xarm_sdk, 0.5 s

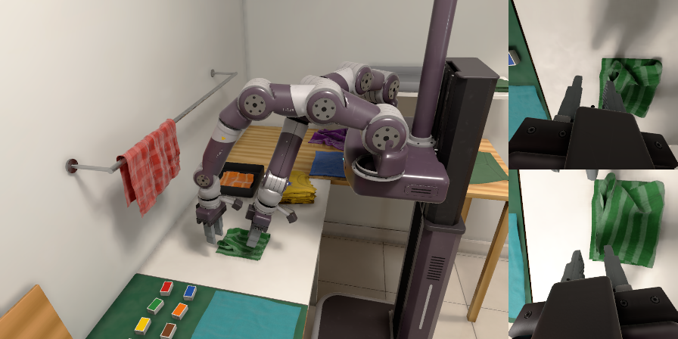R 409 213 840, 34 6 -94, 21 -98 1, 32. L 524 237 852, 0 -1 -100, -19 -98 1, 33. Base. Camera 128 1053 1565, 26 -84 -48, -96 -27 -5
right.set_servo_cartesian([408.8, 213.0, 839.9, 179.6, -20.1, 12.1])
right.set_gripper_position(289)
left.set_servo_cartesian([524.3, 237.4, 851.9, 179.3, 0.0, -11.2])
left.set_gripper_position(298)
base.move(0.0, 0.0, 0.0)

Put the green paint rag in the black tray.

right.set_servo_cartesian([420.6, 178.0, 848.6, 181.0, -18.1, 7.3])
left.set_servo_cartesian([521.6, 263.4, 900.6, 179.6, 0.2, -22.8])
left.set_gripper_position(334)
